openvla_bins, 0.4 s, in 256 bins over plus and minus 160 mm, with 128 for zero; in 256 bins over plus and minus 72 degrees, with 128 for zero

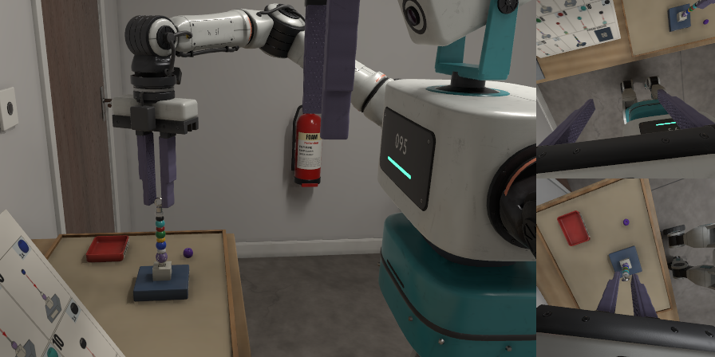R -182 32 816, -2 95 30, 94 12 -31, 23. L 56 -68 507, -2 95 30, -5 -30 95, 128. Base. Camera 453, 2 -96 -29

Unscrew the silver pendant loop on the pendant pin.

128 128 128 126 208 153 45 128 128 128 128 128 128 255 128 128 128
